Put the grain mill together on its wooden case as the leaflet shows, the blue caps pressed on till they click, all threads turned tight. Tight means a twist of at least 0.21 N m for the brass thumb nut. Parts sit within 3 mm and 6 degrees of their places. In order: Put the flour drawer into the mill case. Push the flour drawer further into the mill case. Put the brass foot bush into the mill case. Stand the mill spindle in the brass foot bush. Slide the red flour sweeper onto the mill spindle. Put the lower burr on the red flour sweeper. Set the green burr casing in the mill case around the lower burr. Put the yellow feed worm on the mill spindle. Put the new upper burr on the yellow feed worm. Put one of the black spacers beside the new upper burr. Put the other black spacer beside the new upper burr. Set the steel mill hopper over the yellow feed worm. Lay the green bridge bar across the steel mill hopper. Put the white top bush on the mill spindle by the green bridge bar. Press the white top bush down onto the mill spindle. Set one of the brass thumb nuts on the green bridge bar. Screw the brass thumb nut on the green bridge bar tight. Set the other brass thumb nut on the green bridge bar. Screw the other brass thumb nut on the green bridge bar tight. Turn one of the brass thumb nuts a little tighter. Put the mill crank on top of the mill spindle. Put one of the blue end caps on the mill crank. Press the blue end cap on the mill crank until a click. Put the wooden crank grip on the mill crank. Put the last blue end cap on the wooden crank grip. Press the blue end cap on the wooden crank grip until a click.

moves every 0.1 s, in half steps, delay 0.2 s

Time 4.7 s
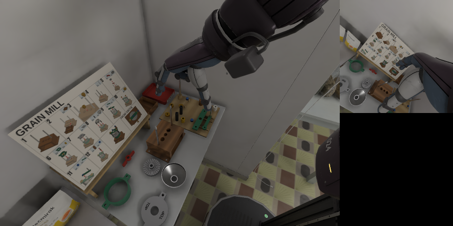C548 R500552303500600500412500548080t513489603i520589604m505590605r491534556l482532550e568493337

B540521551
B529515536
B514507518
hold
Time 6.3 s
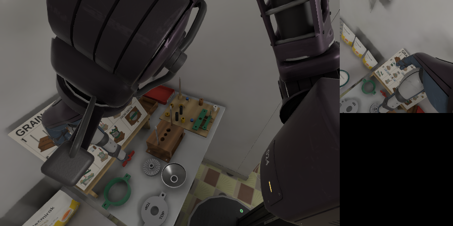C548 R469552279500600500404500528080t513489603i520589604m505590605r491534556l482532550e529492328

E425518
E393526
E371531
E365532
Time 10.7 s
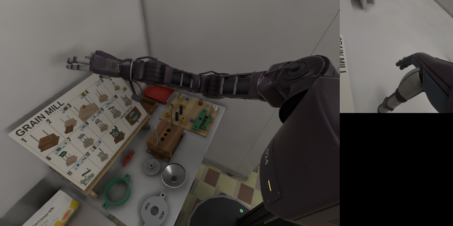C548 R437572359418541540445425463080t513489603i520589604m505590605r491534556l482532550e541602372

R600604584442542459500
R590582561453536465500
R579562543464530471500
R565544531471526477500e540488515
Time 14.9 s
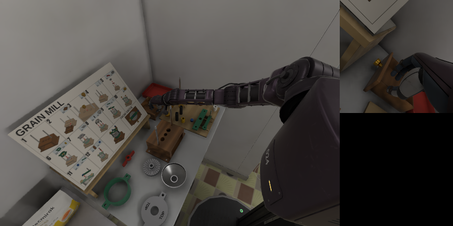C548 R472669408481597516415476547020t512523604i520556605m505555605r491534555l482533550e561612369

R499518497
hold
hold
hold
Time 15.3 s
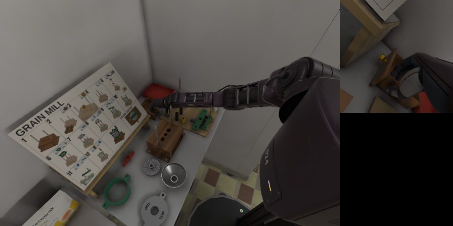C548 R473674408481597516415476547020t512523604i520556605m505555605r491534555l482533550e560614368

Rt502513499i498490499m498488498
Ri497488498
Ri498487497
Rt501507499i499491497
Rt501511497i499488495m501494498
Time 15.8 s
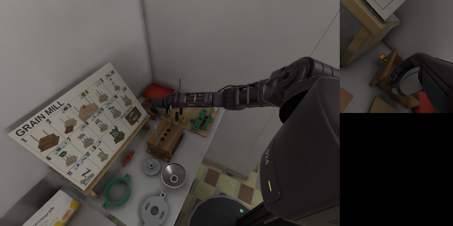C548 R473674408482597516415476547004t513531604i518549604m503547604r491534555l482533550e560614368

R501500498t501515495i499486494m501492497
Rt501519493m501491496
Rt502523490i497485493m500490495
Rt502528487i493486492
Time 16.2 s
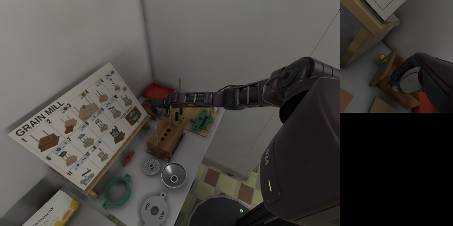C548 R473673408482597516415476547001t514531605i519544604m504545605r491534555l482533550e559614368

Rt502531483i493484490m501490494
hold
hold
hold
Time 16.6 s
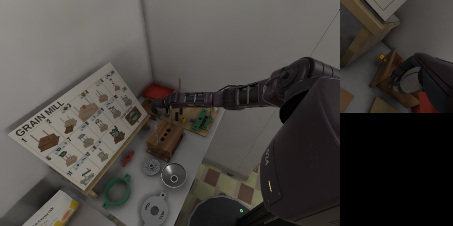C548 R473673408482597516415476547000t512532605i519544604m502545605r491534555l482533550e559614368

R499490497
R500478496
R499470497
R501472498t500505499i497495498m497497498
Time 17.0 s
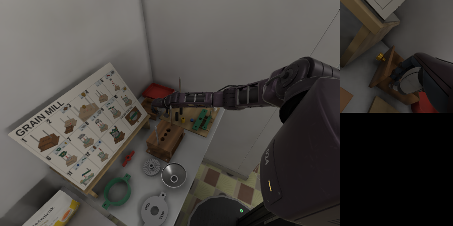C548 R473673408482597516415476547000t512533604i520544604m508545605r491534555l482533550e560614368

R501482498t502507499i497493497m496493496
Rt505510497i497490495m496488493
Rt508514496i499487494m498485491
Rt510519493i501485491m500483489
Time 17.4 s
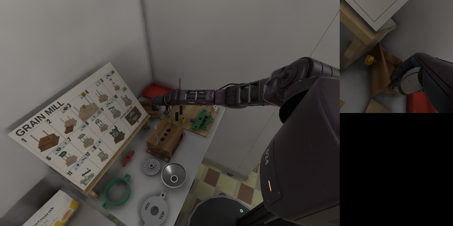C548 R473669408482597516415476547001t508532604i518543603m506548606r491534555l482533550e562613369

Rt511524490i502484490m502484489
R501484498
R502462501e513484518
R505430503e524472531
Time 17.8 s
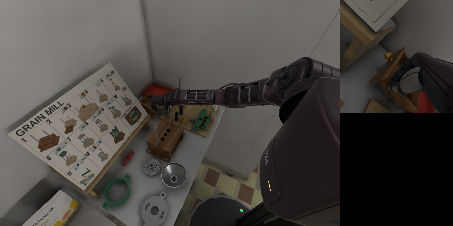C548 R473669408482597516415476547000t514528606i516541602m503539601r491534555l482533550e562613369

R512402507502498501500e536458543
R521378507502494501500
R530364503502490501500t494509498i500498500m499514509
R544362495504482500500t491514495i501497499m499517510
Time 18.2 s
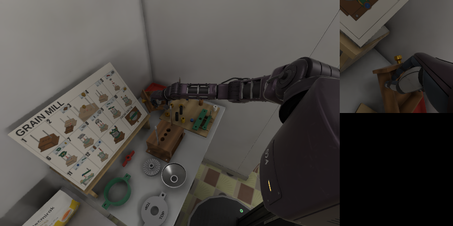C548 R474657409481597517415476547000t521529605i517541602m504534597r491534555l482533550e566608374

R559368484504474500500t489518492i501494498m500518509
R560392478505472498500t490522489i500487494m501506502
R547430476504476500500t495521488i497483491m501496498
R534462480503482499500t501516491i495483491m500489495e536410522
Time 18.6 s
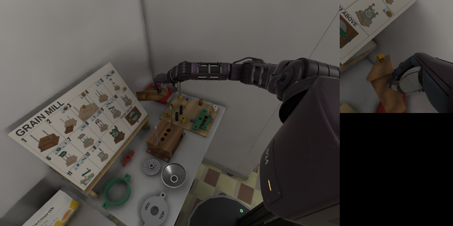C548 R482631409479596517411474536002t514533604i519547605m503549606r491534555l482533550e579592385

R528474481502486501500e530414516
R526476482500486500500t501489506i501507504e524426511
R526478478500484500500t501490506i501509505e524456502
R521480482501486498500e525486496
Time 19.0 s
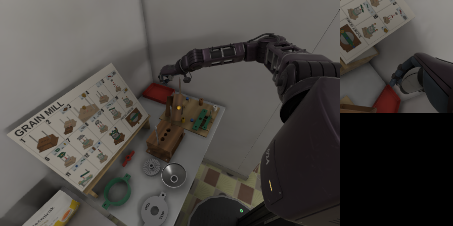C548 R490621405477596517407473523000t506547597i516530597m503550606r491534555l482533550e588573391

Re516502495
Ri500502501
hold
R499500497t504491503i501507503m501497498
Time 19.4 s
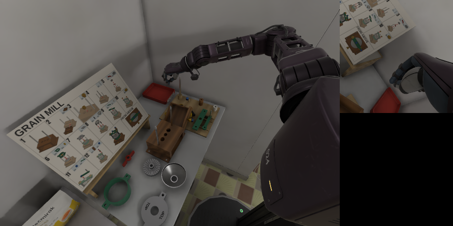C548 R494617402476596515405474515000t507541601i517538601m503547606r491534555l482533550e592568390

R508514486504502497500t506480503i503519504m501511500
R522534469510504494500t505480503m501512500
R538562452519510486500i502513502m501511501
R549580440530516478500m501504500
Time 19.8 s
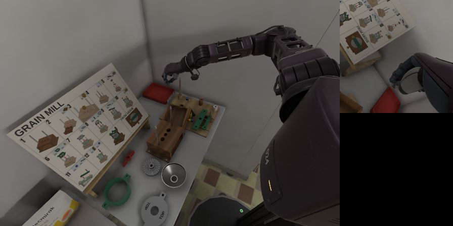C548 R494617402476596515405474515000t508538602i518541602m504547605r491534555l482533550e593569390

R554594439533520477500
R552602442529520480500
R545610456528522481500
R532608472532526479500
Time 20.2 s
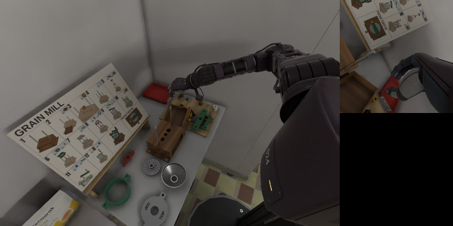C548 R504632393490594534404483521024t512521604i520557606m505558605r491534555l482533550e596584385

R519594486528524481500
R512568500518516487500
R508540507508506493500
R503516506504502497500
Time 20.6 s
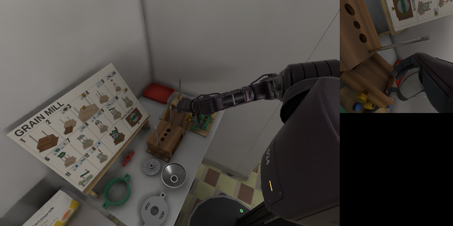C548 R512653387509585551406490534025t513520604i520558606m505558605r491534555l482533550e595606371

hold
hold
R499498497
R502500501497498501500
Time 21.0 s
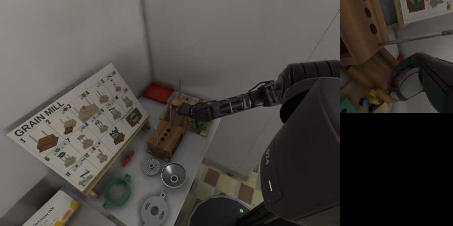C548 R513658388513583554407491536025t513520604i520558606m505558605r491534555l482533550e594610368

R505508507493496505500
R508516514488494509500
R510522515488496509500
R509522516492496507500
R508522511
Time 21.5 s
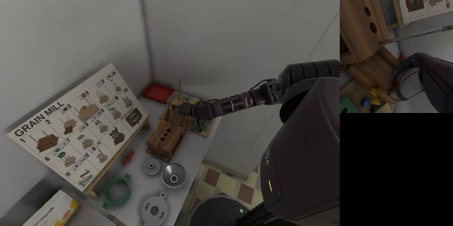C548 R513659389511585552407490535025t513520604i520558606m505558605r491534555l482533550e596607369

R505520507
hold
hold
hold
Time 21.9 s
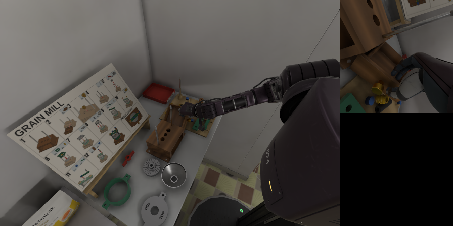C548 R515664392506588548406488533025t513520604i520558606m505558605r491534555l482533550e598606370

hold
hold
R497500501
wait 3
Rt501509500i498492500m498491500
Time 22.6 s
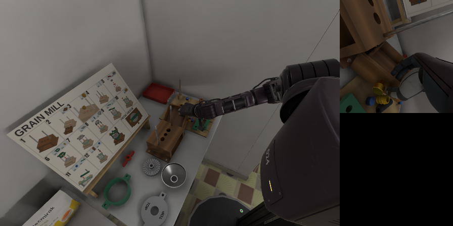C548 R515664392506588548406488533025t513520604i520558606m505558605r491534555l482533550e598606369

Rt501511500i498491500m498490500
Rt501510500i498491500
Rt500507500
Rt500511499i499494499m500496499
Rt501514497i499492498m500494498
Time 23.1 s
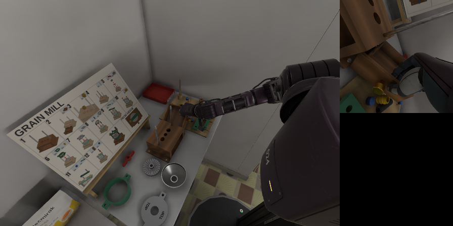C548 R515664392506588548406488533011t513527605i518551606m503550606r491534555l482533550e598606369

Rt501518495m501492497
Rt501520492m501490495
Rt501520492m501489494
Rt500519492m501487493
hold
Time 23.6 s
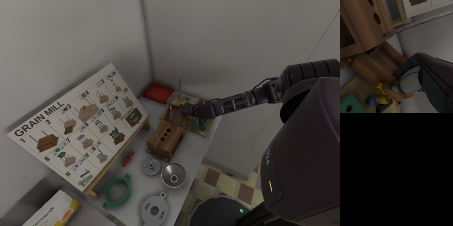C548 R515664392506588548406488533008t513529606i518550607m504550606r491534555l482533550e598606369

hold
R499486502499500502500
R501474503496500503500
R503466506489502508500
R506468510482502513500
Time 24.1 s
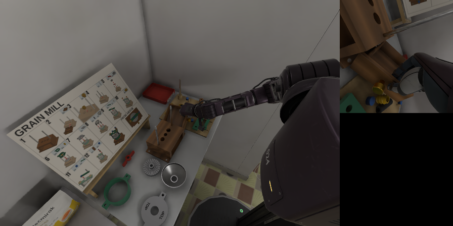C548 R515664392506588548406488533008t513529605i518549607m505549606r491534555l482533550e598606370

R508470511477502517500e524450527
R509472512476502519500
R510472510475502521500
R510472510473502520500
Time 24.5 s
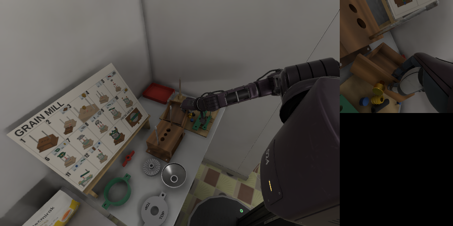C548 R516658394500593538408485536008t512529605i518549607m505549606r491534555l482533550e602599374

R511474508474502518500
R511476508477502517500
R510480508481502514500
R506484506484502512500
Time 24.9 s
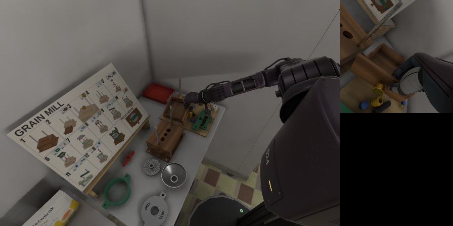C548 R518653396488597521411480540008t513529605i518549607m505549606r491534555l482533550e607589377

R504490502
hold
hold
hold
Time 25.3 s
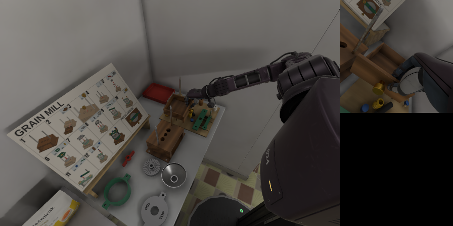C548 R519650397480597510413478543008t513529605i518549607m505549606r491534555l482533550e610585377

R520496484501502503500
R544494465503504504500
R570494438508508507500
R582496417512510511500
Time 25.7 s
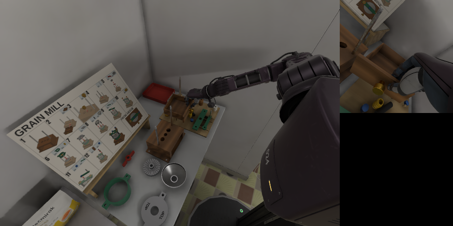C548 R520650396480597511413477544008t513529605i518549607m505549606r491534555l482533550e611585376

R580502400513512514500
R567508391511510513500e571542334
R548514380503502506500e552520360
R528520378493494501500e533502402
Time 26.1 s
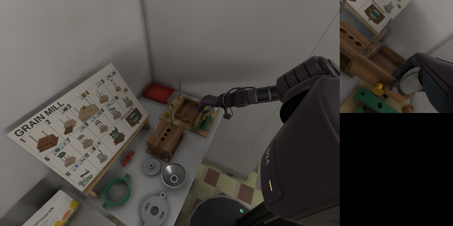C548 R535649382474595518418469547008t513529605i518549607m505549606r491534555l482533550e629593354

R500532384484490496500e510508448
R474546394478490495500e486530481
R452560412479494493500e464554491
R445568429481498494500e451566489
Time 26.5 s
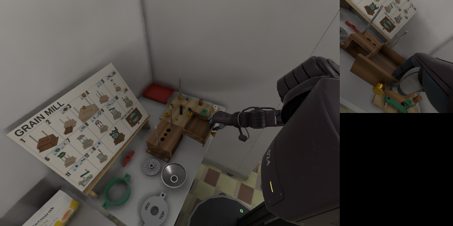C548 R542653359472595516418468547008t513529605i518549607m505549606r491534555l482533550e636597331

R458564456487500495500e457554488
R478552479
R492530493
hold
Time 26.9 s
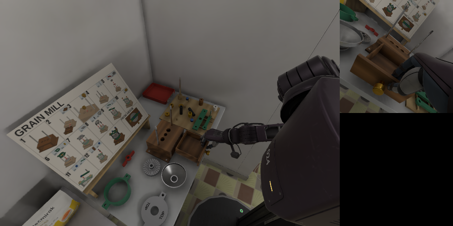C548 R533665344476597504416477549008t513529605i518549607m505549606r491534555l482533550e628608328

hold
hold
R497500501498498499500
R497504505498494499500
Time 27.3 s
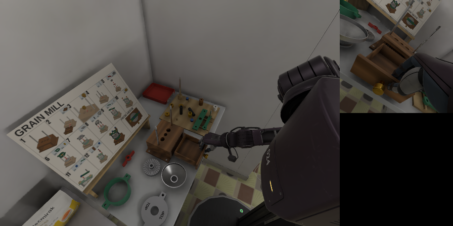C548 R533669344476597503416478549008t513529605i518549607m505549606r491534555l482533550e626610327

R497506510498490499500
R495506513498490499500
R493504512498492499500
R492502510498494499500
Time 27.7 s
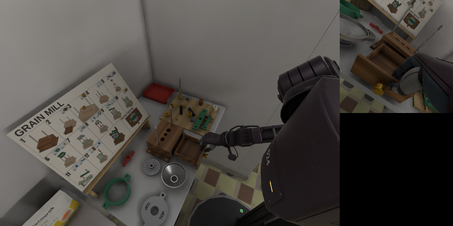C548 R533670345476597501414479546008t513529605i518549607m505549606r491534555l482533550e626609331

R491502509498494499500
R491502509
R489500508
R488500505
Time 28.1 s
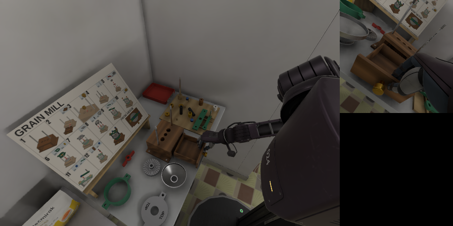C548 R532671347477597498411480542008t513529605i518549607m505549606r491534555l482533550e625608338

R486500504
R486500504500502500500
R488498505
R492500502
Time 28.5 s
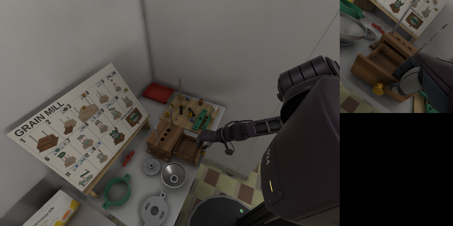C548 R530671348477597498411480541008t513529605i518549607m505549606r491534555l482533550e623609340

hold
hold
R496498498
hold
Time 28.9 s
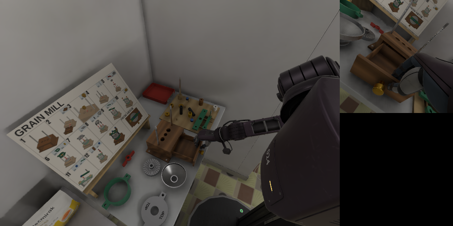C548 R528671349477597498411480542008t513529605i518549607m505549606r491534555l482533550e622610341

R494498499500502500500
R481500501500506500500
R466500504499510502500
R452502512499510502500
R446500520500508500500
R445500525
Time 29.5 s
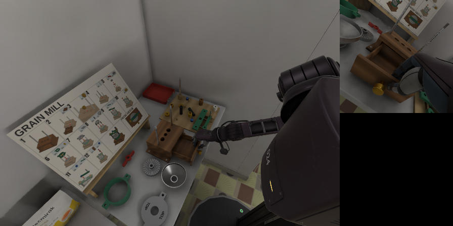C548 R525671350477597499413480545008t513529605i518549607m505549606r491534555l482533550e619613340

R453500522
R473500512500502500500
hold
hold
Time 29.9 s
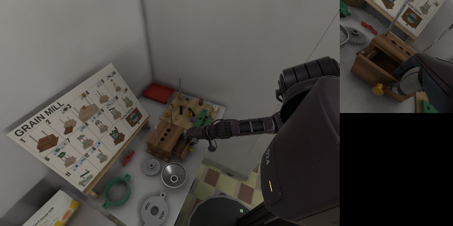C548 R515671354477597499415480548008t512529605i518549607m505549606r491534555l482533550e611618343

R498498499502500501500
R498500499
hold
hold
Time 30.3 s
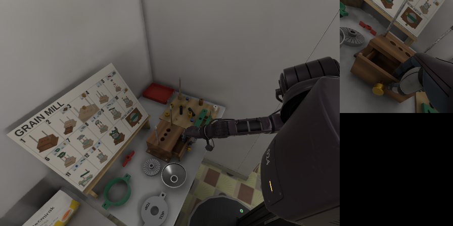C548 R514671355477597500415480549008t513529605i518549607m505549606r491534555l482533550e610618343

hold
Rt498503500i500495499m499499500
R498502499t500501500i500499500
Rt500499500i500502500m500501500
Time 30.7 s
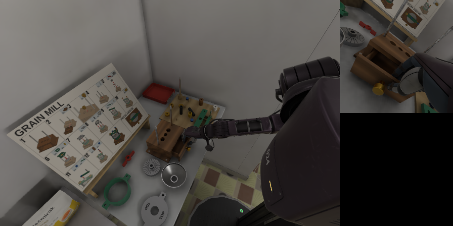C548 R514671355477597500415480549008t512529605i518549607m505549606r491534555l482533550e610619342

R498498499t501498499i499504499m501503499
Rt500495499i499508499m501507499
R499492497t500495499i501507499m500508499
R500476496t500497499i502504499m500504500
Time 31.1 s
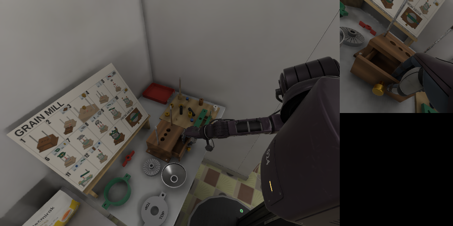C548 R514671355477597500415480549013t513526605i517552606m505552606r491534555l482533550e610619342

R505458496m500500501
R518466487506498501500t500501500i502499500m500498500
R534486480515494501500
R541504475520492504500
